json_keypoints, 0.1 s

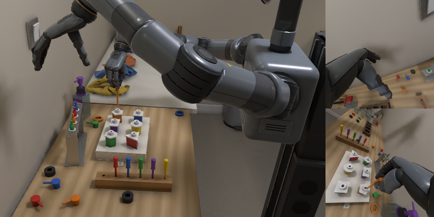R 607 -217 223, 0 0 -100, 27 96 0, 7, tips 17 34 123, 24 58 125, 6 57 125, -14 43 56. L 639 200 462, 0 0 -100, -94 -34 0, 96, tips 17 13 122, 29 -106 123, 6 -107 125, -18 -107 121. Base. Camera 278 961 764, 10 -88 -47, -99 -14 6
{"right": {"points": [607.6, -216.9, 342.9, 603.6, -230.0, 222.9, 611.1, -203.7, 222.9], "thumb": [16.8, 33.9, 123.2], "index": [24.5, 58.1, 124.8], "middle": [5.6, 57.3, 124.6], "ring": [-13.6, 42.9, 56.2]}, "left": {"points": [638.6, 200.6, 582.0, 584.7, 180.6, 461.8, 693.6, 220.3, 462.3], "thumb": [16.9, 12.6, 122.0], "index": [29.1, -106.0, 123.5], "middle": [5.6, -106.9, 124.6], "ring": [-18.0, -107.0, 121.0]}, "base": [0.0, 0.0, 0.000]}

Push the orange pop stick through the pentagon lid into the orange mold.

{"right": {"points": [607.9, -217.8, 340.7, 604.8, -226.3, 220.7, 610.3, -207.1, 220.8], "thumb": [17.0, 42.6, 121.2], "index": [24.5, 53.4, 123.4], "middle": [5.6, 52.4, 122.6], "ring": [-13.4, 42.5, 56.4]}, "left": {"points": [638.3, 200.5, 582.1, 584.5, 180.5, 461.9, 693.4, 220.2, 462.4]}}
